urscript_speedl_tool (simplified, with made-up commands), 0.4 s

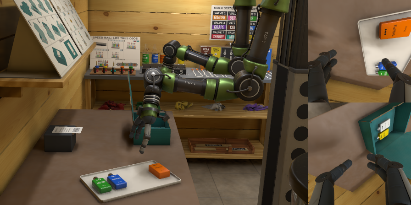R 25 476 1905, -37 84 -40, -17 -48 -86, 35, tips 0 -27 146, 12 25 147, -12 25 147. L -42 524 1350, -30 95 -2, 27 7 -96, 108, tips 0 63 145, 12 -62 147, -12 -62 147. Base. Camera 1422, 1 27 96, 100 -3 0

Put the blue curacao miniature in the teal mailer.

right: speedl(in_tool([0.000, 0.001, 0.000, 0.00, 0.00, 0.00]), a=5)
right: rq_move(185)
right: set_thumb([0.000, 0.000, 0.000])
right: set_index([0.000, 0.000, 0.000])
right: set_middle([0.000, 0.000, 0.000])
left: speedl(in_tool([-0.127, 0.165, 0.054, -0.17, 0.09, -0.33]), a=5)
left: rq_move(36)
left: set_thumb([0.000, 0.000, 0.000])
left: set_index([0.000, 0.000, 0.000])
left: set_middle([0.000, 0.000, 0.000])
set_base([0.000, 0.000, 0.000])
